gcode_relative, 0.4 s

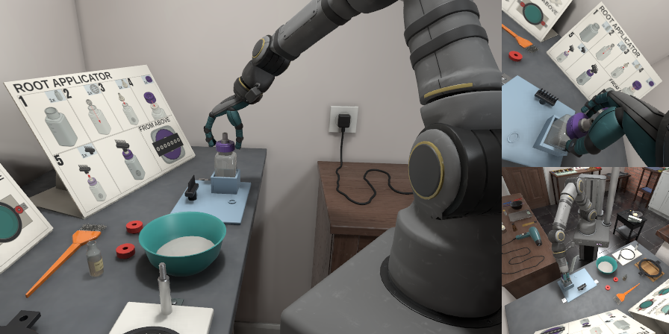R 553 -56 122, 0 -2 -100, 92 39 -1, 51, tips 13 8 105, 20 71 105, 5 71 105. Base. Camera -40 439 357, 67 -65 -36, -70 -72 0

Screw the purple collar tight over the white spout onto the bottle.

G91 G1 X1.1 Y-0.8 Z0.2 A-0.3 B-0.4 C45.2 S51.2
